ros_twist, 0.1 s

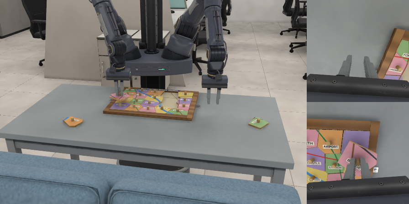R 416 -144 853, 0 -1 -100, -7 -100 1, 12. L 506 296 844, 0 -1 -100, -6 -100 1, 29. Base. Camera 1870 70 1450, -91 -3 -41, -3 100 -2

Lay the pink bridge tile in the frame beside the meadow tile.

right_twist: {linear: {x: -0.097, y: 0.209, z: 0.002}, angular: {x: -0.04, y: -0.01, z: 0.54}}
right_gripper: {position: 0.008}
left_twist: {linear: {x: 0.088, y: 0.154, z: 0.002}, angular: {x: 0.03, y: 0.00, z: 0.19}}
left_gripper: {position: 0.029}
cmd_vel: {linear: {x: 0.000, y: 0.000}, angular: {z: 0.00}}
